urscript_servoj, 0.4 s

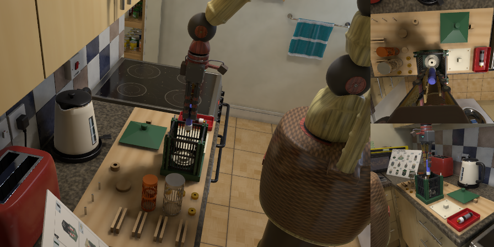R joints -19 -1 36 107 0 38 3, 457 144 1156, 0 0 -100, 26 -96 0, 19. Torso joints 421. Camera 115 1074 1738, 30 -79 -54, -90 -42 11
servoj([-0.3231, -0.0137, 0.6228, 1.8701, 0.0024, 0.6561, 0.0555])
rq_move(219)
set_torso([0.421])

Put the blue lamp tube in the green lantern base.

servoj([-0.3238, 0.0496, 0.6724, 1.8635, 0.0026, 0.5463, 0.0557])
rq_move(235)
set_torso([0.424])
